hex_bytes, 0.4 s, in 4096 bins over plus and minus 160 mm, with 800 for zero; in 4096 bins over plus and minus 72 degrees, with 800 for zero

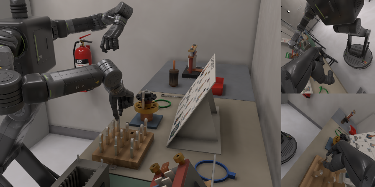R -89 433 917, 0 100 0, 30 0 95, 11, tips 15 28 125, 15 65 126, 6 44 75, -10 40 66, -21 39 59. L -154 278 1314, 0 100 0, 55 0 83, 30, tips 16 -16 107, 16 -78 108, 6 -43 74, -10 -40 66, -21 -39 59. Base. Camera 1430, 0 36 93, 100 1 0

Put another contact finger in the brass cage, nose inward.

8027FD830800800800FFF8068457F08147917EC800800800800800800800800800800800800800800800B0E800800800800800800800800800800800800800800800800800800
